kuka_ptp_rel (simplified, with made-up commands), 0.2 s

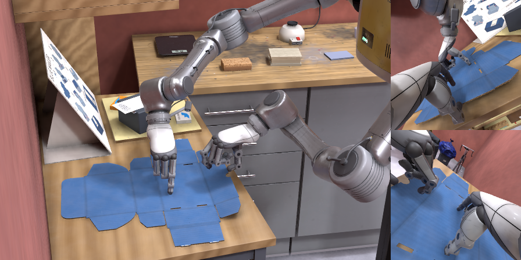R joints 59 29 -66 73 89 -51 -40, 686 -31 16, 1 0 -100, 13 99 0, 65, tips 10 -4 134, 16 107 136, 7 47 80, -11 44 71. L joints 40 22 -81 107 -12 -91 94, 550 -15 31, 29 2 -96, -96 -4 -29, 29, tips 14 -18 123, 17 -79 123, 7 -47 80, -11 -43 72. Torso joints 864. Base. Camera 985 1333 911, -23 -85 -47, -96 27 -1

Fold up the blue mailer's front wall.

R: PTP_REL {A1 0.00, A2 0.01, A3 -0.02, A4 0.06, A5 -0.04, A6 0.02, A7 0.07}
R: GRIP(49.9)
R: SET_index({index_x 0.0, index_y 0.0, index_z -1.1})
L: PTP_REL {A1 0.05, A2 0.03, A3 0.07, A4 0.00, A5 0.07, A6 0.03, A7 -0.05}
L: GRIP(13.6)
L: SET_thumb({thumb_x 0.1, thumb_y -1.0, thumb_z -0.2})
